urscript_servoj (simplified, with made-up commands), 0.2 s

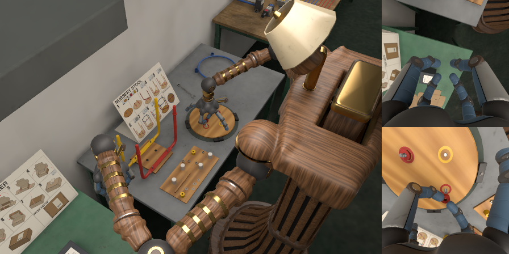R joints 61 73 -115 111 64 -74 -32, 563 -282 76, 0 0 -100, 1 100 0, 16, tips 0 -18 162, 138 0 162, 0 18 163, -139 0 161. L joints 83 87 -83 118 91 -97 94, 539 484 389, 0 0 -100, -50 -87 0, 39, tips 0 30 179, 30 0 179, 0 -29 179, -29 0 179. Torso joints 379. Base. Camera -85 923 1579, 35 -56 -75, -84 -54 1
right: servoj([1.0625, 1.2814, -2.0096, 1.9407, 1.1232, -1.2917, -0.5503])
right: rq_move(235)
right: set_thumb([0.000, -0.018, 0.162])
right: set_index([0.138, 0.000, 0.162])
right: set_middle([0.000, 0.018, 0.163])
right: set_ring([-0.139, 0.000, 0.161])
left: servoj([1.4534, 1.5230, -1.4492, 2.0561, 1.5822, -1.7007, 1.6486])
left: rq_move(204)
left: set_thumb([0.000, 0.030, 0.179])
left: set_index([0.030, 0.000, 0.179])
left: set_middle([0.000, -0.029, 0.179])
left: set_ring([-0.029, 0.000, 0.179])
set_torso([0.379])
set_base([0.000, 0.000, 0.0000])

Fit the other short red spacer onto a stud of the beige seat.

right: servoj([1.0616, 1.2672, -2.0227, 1.9271, 1.1076, -1.2815, -0.5529])
right: rq_move(254)
right: set_thumb([0.000, -0.015, 0.160])
right: set_middle([0.001, 0.014, 0.160])
right: set_ring([-0.138, 0.000, 0.162])
left: rq_move(203)
left: set_thumb([0.000, 0.029, 0.179])
left: set_middle([0.000, -0.030, 0.179])
left: set_ring([-0.030, 0.000, 0.179])
set_base([0.000, 0.000, 0.0002])
